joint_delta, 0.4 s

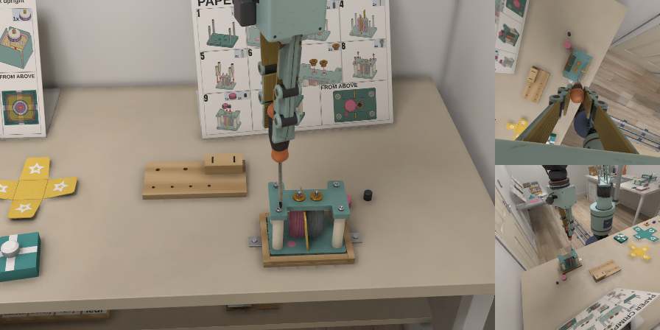R joints 51 27 95 -1 58 22, 497 -592 286, -1 -1 -100, -96 -29 1, 30. Torso joints 46. Base. Camera -322 -510 869, 77 -3 -63, -5 -100 0

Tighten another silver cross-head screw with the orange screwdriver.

R502506498506497882491 B500500500
